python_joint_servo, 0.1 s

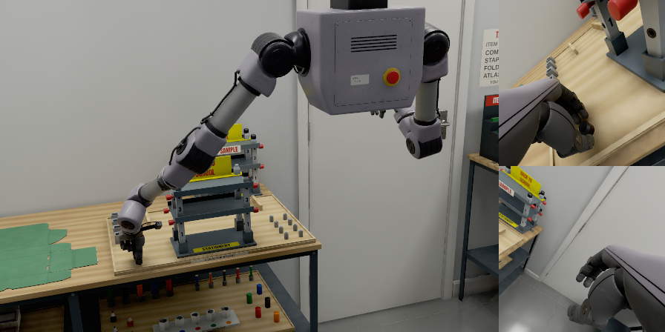R joints 13 13 127 12 -102 8, 480 -311 1250, 0 0 -100, 100 0 0, 38, tips 15 20 124, 23 73 125, 5 73 126, -11 40 66, -27 38 59. L joints 8 38 37 85 -32 -64, 361 607 870, 0 0 -100, -100 -2 0, 26, tips 15 -27 124, 22 -68 125, 5 -67 125, -11 -40 66, -27 -38 60. Torso joints 726. Base. Camera -1415 671 1738, 92 -24 -31, -26 -96 -4
right.servo_j([0.227, 0.224, 2.211, 0.211, -1.777, 0.138])
right.gripper.move(0.038)
right.move_thumb(0.015, 0.020, 0.124)
right.move_index(0.023, 0.073, 0.125)
right.move_middle(0.005, 0.073, 0.126)
right.move_ring(-0.011, 0.040, 0.066)
right.move_little(-0.027, 0.038, 0.059)
left.servo_j([0.144, 0.655, 0.653, 1.489, -0.553, -1.109])
left.gripper.move(0.026)
left.move_thumb(0.015, -0.027, 0.124)
left.move_index(0.022, -0.068, 0.125)
left.move_middle(0.005, -0.067, 0.125)
left.move_ring(-0.011, -0.040, 0.066)
left.move_little(-0.027, -0.038, 0.060)
torso.move(0.726)
base.move(0.000, 0.000, 0.000)

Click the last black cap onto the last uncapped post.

right.move_ring(-0.012, 0.041, 0.065)
right.move_little(-0.027, 0.037, 0.059)
left.servo_j([0.147, 0.655, 0.646, 1.492, -0.554, -1.114])
left.gripper.move(0.017)
left.move_thumb(0.015, -0.031, 0.125)
left.move_index(0.022, -0.064, 0.125)
left.move_middle(0.005, -0.062, 0.125)
left.move_little(-0.027, -0.038, 0.059)
